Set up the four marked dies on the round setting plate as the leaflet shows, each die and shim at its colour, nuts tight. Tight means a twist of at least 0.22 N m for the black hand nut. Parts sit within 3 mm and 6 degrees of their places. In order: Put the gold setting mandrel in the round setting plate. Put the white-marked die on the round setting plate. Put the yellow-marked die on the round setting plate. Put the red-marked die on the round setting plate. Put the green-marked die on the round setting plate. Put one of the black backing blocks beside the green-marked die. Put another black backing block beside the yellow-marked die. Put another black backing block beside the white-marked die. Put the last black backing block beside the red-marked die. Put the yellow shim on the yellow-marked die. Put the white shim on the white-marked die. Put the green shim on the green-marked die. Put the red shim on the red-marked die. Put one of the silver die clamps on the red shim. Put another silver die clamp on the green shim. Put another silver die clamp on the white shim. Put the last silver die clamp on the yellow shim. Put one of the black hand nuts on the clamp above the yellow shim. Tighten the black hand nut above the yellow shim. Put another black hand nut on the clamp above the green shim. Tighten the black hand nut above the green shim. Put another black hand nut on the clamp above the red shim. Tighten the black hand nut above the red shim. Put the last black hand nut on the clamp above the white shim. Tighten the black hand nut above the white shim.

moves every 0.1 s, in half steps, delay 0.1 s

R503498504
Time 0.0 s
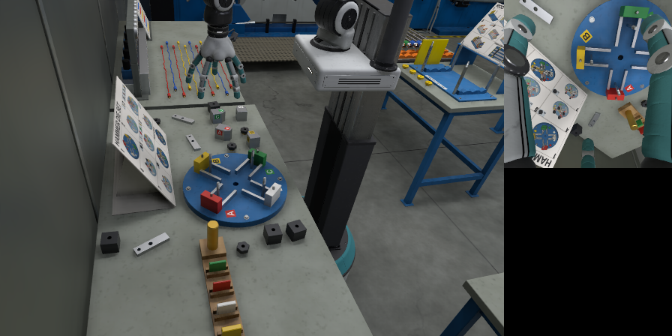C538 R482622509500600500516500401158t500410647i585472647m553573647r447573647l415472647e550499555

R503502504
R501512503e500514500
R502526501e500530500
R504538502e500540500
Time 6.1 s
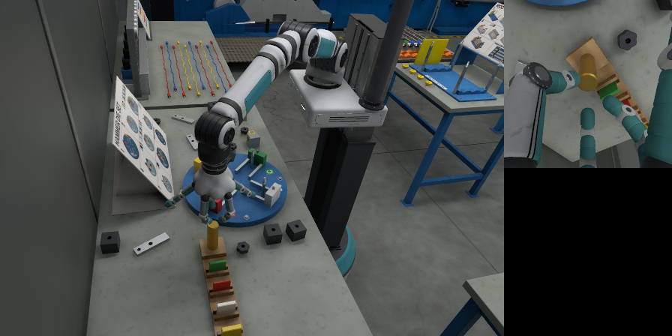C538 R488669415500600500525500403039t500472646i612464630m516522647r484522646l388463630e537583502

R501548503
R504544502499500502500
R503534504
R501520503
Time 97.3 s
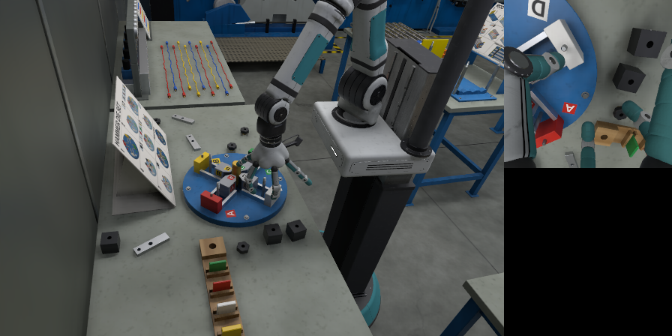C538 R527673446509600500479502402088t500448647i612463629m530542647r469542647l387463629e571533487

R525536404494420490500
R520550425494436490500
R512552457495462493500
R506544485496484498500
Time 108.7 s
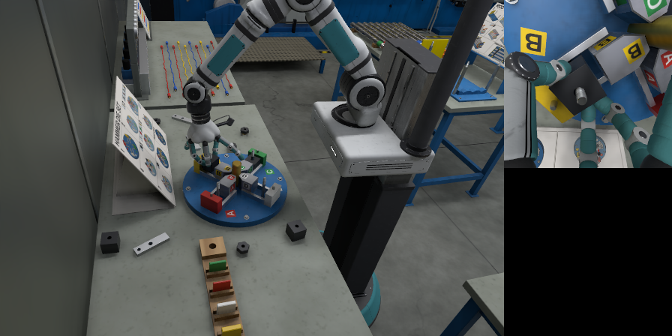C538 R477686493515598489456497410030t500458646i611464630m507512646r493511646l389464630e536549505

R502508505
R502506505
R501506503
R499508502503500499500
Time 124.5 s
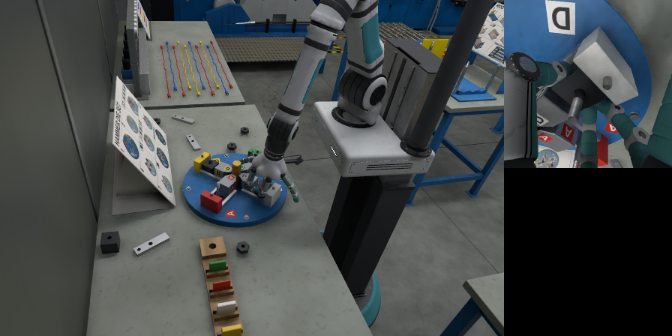C538 R522690466486599509442499419031t500459646i610464630m507512646r492513645l388464629e564536485

R502502501
R502498501
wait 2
Rt500505498i502500499m502499498r496504500
Rt500482499m504506500r496506500
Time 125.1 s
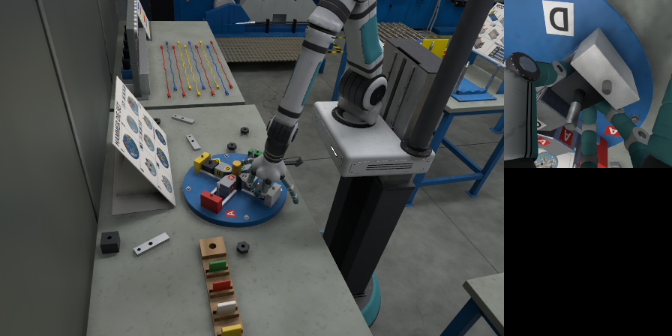C538 R522691466486599509442499419031t500459646i610464630m507512646r492513645l388464629e563536485

Rt500481499
Rt500479499m504506500r496506499
R501502503t500498501m503503501r498501501
Rt500508502m501500501r500499502
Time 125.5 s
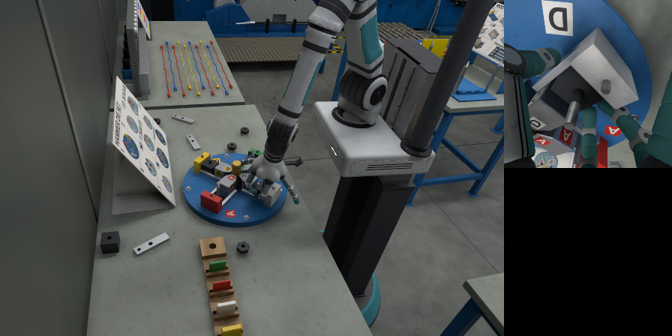C538 R522691466486599509442499419055t500438645i612464629m511518645r488520644l388464629e563536485

Rt500510501r501496501
Rt500506500m500498500r501497501
hold
Rt500501500m500499500
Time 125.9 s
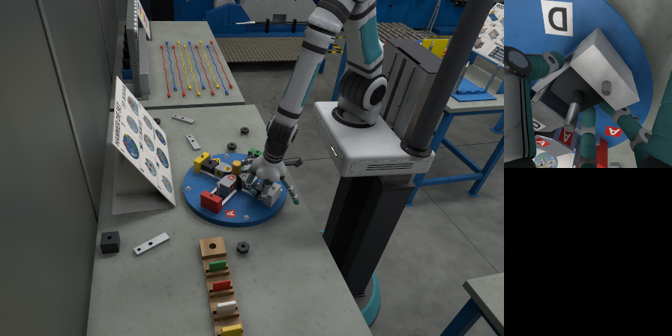C538 R522692466486599509442499419046t500449646i612464629m512517646r488517646l388464629e563536485

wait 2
R504484502
R502468501
R501456503
R503450504
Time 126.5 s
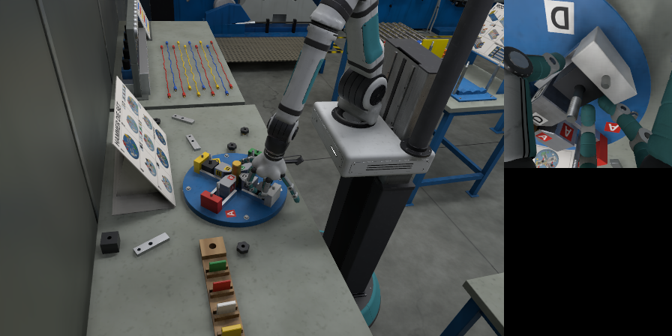C538 R522687466486599509442499419046t500449646i612464629m512517646r488517646l388464629e568533488

R503456504
R502468501
R500484500
hold
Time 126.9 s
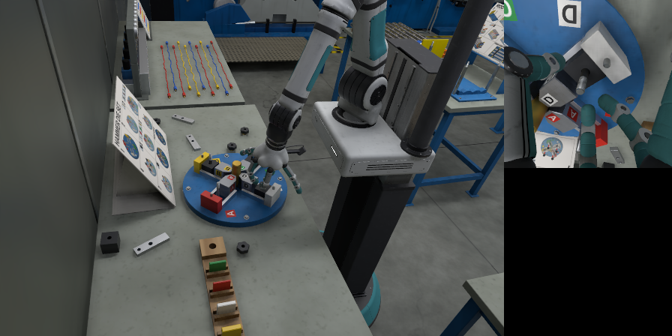C538 R522679466486599509442499419046t500449646i612464629m512517646r488517646l388464629e574531493

hold
R501498503
hold
Rt500495502i496501503m506508504r494508504l504501503
Rt500486503i488504509m519526507r481525507l512504509
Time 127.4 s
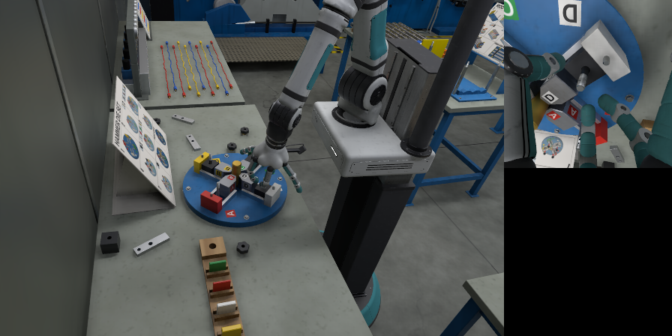C538 R522679466486599509442499419049t500447647i611464630m513518647r487518647l389464630e574531493

Rt500470502i480506514m526536505r474536505l520506514
Rt500468499i479507514m531542498r472539500l522507514
Ri484505509m524533494r476533494
Rm516522494r484522494
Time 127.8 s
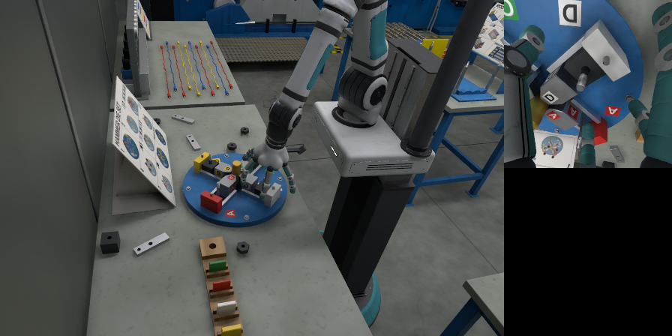C538 R522679466486599509442499419144t500413648i590471645m546562651r456561651l411471645e574531493

Rt500497499m507510496
Rm503504498r496505498
R501496503t500505500i497501501m500500499r499501499l502501501
R499476502t500510499i494502500m497497499r502497499l506502500
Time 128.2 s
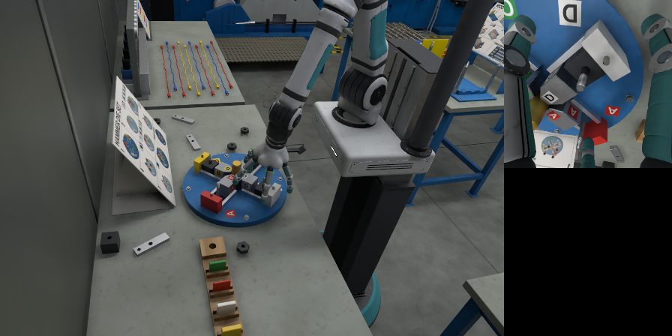C538 R522679466486599509442499419158t500412647i585472646m552572647r448572647l414472647e574531493

R494456499t500511499i491503500m495494499r504494499l508503500
R473446487500494500500t500509499i490503499m494492499r506492499l510503499
R446448473499488502500t500507500i491503500m494492500r506492500l509503500
R423468458498484504500t500505500i491503500m494492500r506492500l510503500
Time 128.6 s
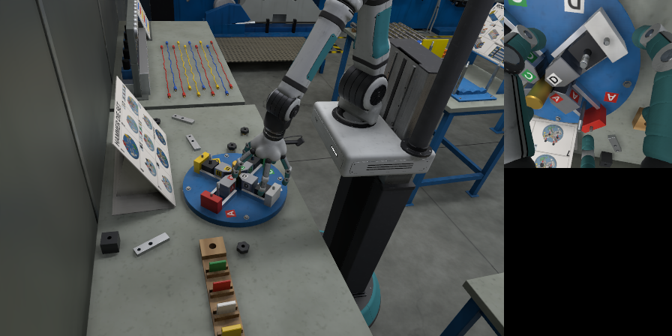C538 R516669463485599508446498416138t500425647i573476646m545563646r454563647l426476647e578529497

R410494451500482504500t500504500i490503500m494491500r506491500l510503500
R406506451500480504500t500504500i489503500m494491500r507491500l511503500
R406506451497480505500t500506500i489504500m494491500r507491500l511503500
R408506452497480505500t500507500i489504500m494491500r507491500l511504500
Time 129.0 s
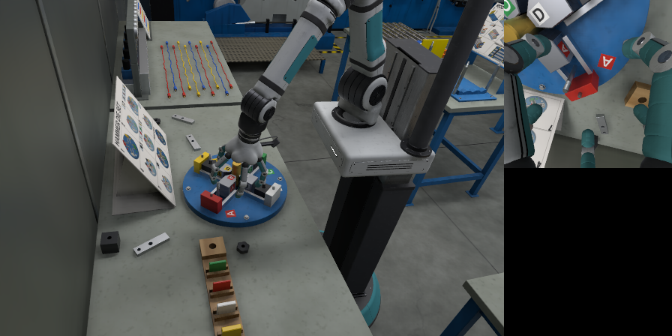C538 R496669451481598505458497409116t500431647i561480646m538552646r462552647l439480647e566534489

R408506452499480506500t500508500i489504500m493491500r506491500l511504500
R407506449499480506500t500508500i489503500m493491500r506491500l511504500
R407504449498480508500t500508500i495501500m497496500r503496500l505502500
R408504452498482508500t500508500i496501500m497496500r503496500l505502500
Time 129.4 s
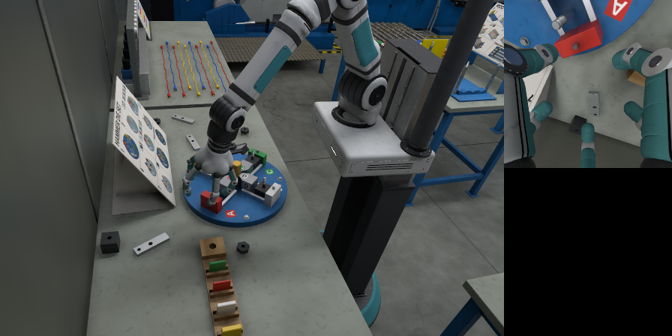C538 R475670439478597501473495404094t500441647i549484646m531543646r469543647l451484647e553542481

R408504452498482508500t500509500m498497500r502497500
R409504450501480507500t500505500
R407504449501480507500t500501500m500499500r500499500
R407506449500480509500t500504499i493503499m496494499r504494499l507502499
